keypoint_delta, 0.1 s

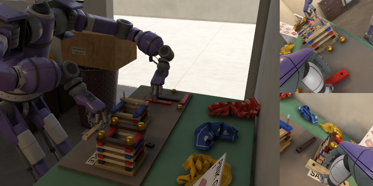R -153 532 933, 0 100 0, 90 0 -44, 15, tips 15 31 124, 24 60 125, 6 61 125, -10 40 59. L 82 588 1332, 0 100 0, 37 0 93, 28, tips 15 -25 124, 24 -69 126, 7 -68 125, -10 -40 66. Base. Camera 634, 0 39 92, 100 -1 0

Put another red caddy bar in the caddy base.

R509451515510501491486501510t502519494i498489496m500491496r500500499 L500500500502500504498500496t500500500i500500500m500500500r500500500 B500500500
